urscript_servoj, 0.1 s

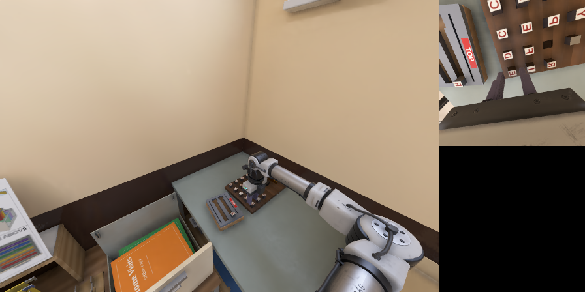R joints 43 92 -92 99 -89 88 -3, 761 53 860, 1 0 -100, 85 -53 1, 32. Torso joints 606. Base. Camera 255 32 1424, 82 30 -49, 35 -94 0
servoj([0.7584, 1.6023, -1.6054, 1.7232, -1.5521, 1.5300, -0.0467])
rq_move(181)
set_torso([0.606])
set_base([0.000, 0.000, 0.0000])

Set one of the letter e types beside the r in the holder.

servoj([0.7576, 1.5866, -1.6244, 1.7227, -1.5708, 1.5140, -0.0452])
set_base([0.000, 0.000, 0.0002])
